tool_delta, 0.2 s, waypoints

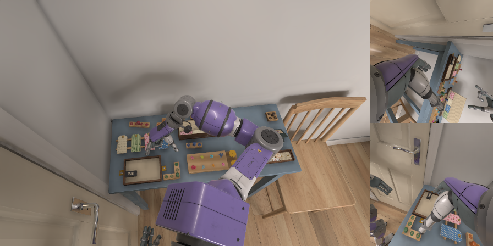R -90 800 310, 5 93 -37, -99 0 -12, 72, tips 15 -12 123, 15 105 124, 6 44 74, -10 40 66. L -121 914 22, 28 -14 95, 52 -81 -28, 96, tips 15 12 123, 21 -106 124, 4 -106 125, -13 -107 122. Base. Camera 979, 0 88 48, 100 0 0

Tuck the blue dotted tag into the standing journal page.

R469501506500500500489t500508502i500486502m500500500r500500500 L500500500 B500500500
